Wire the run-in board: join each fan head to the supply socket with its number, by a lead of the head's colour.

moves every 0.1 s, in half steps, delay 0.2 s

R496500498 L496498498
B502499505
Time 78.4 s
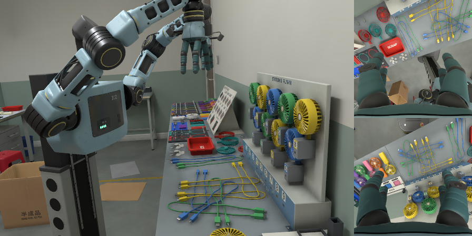C512 R517501464500600500537500593112t519434631i519566631m481566631r481434631e452483445 L530503548500600500463500407112t519566631i519434631m481434631r481566631e475477592

B508496517
B515492534
B522489550
B528487562
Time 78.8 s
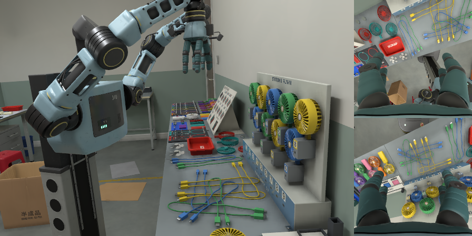C512 R519501466500600500534500594112t519434631i519566631m481566631r481434631e455483445 L530503550500600500466500406112t519566631i519434631m481434631r481566631e474477592

B531486569
B532485571
B530486567
L494498500 B526488559
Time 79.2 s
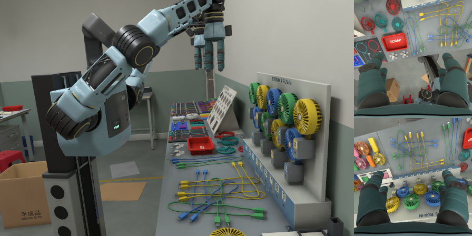C512 R536502477500600500517500599112t519434631i519566631m481566631r481434631e473483445 L531504562500600500483500401112t519566631i519434631m481434631r481566631e468477593

B520490546
B513493530
B506497513
hold
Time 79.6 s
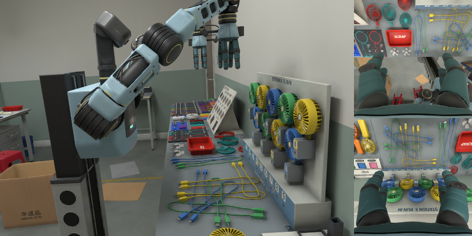C512 R547502490500600500501500600112t519434631i519566631m481566631r481434631e492483449 L529504573500600500499500400112t519566631i519434631m481434631r481566631e461477594

hold
hold
hold
hold
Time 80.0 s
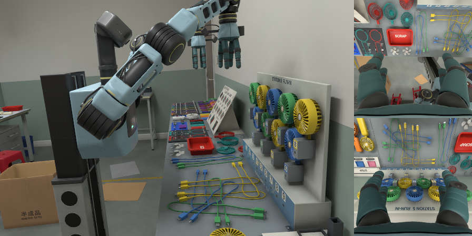C512 R547501491500600500500500600112t519434631i519566631m481566631r481434631e494483449 L528503574500600500500500400112t519566631i519434631m481434631r481566631e460477594

R497496497e501498503 L499494497
R494482498e501486503 L496482498e502484501
R494464498e500468504 L494462498e503466499
R496446498e502458512 L496444498e503450497
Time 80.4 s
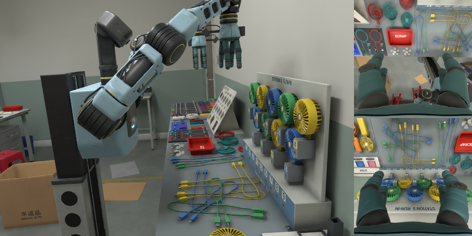C512 R548501491500600500500500600112t519434631i519566631m481566631r481434631e494483449 L528503574500600500500500400112t519566631i519434631m481434631r481566631e460477594

R497432497e495446522 L497432497e505440493
R497430497e494442519 L497430497e505438493
R497434497e497440512 L497434497e503438497
R497440497e502442501 L497440497e503440499
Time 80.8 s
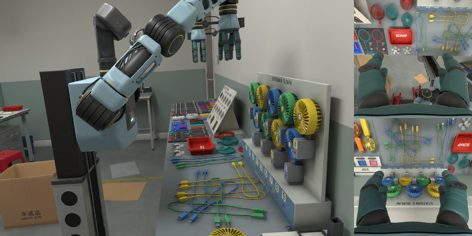C512 R547493491500600500500500600112t519434631i519566631m481566631r481434631e494477451 L528495574500600500500500400112t519566631i519434631m481434631r481566631e460471593

R497450497e509442484 L497450497e500442504
R497468497e508458481 L499466497e500458504
R497484497
hold
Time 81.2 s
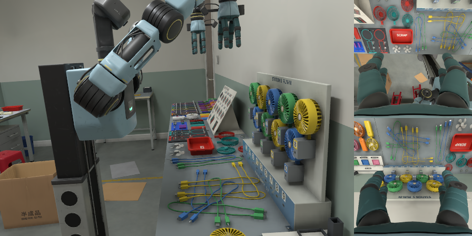C512 R547484491500600500500500600112t519434631i519566631m481566631r481434631e494468451 L528486574500600500500500400112t519566631i519434631m481434631r481566631e460461593

hold
hold
hold
hold
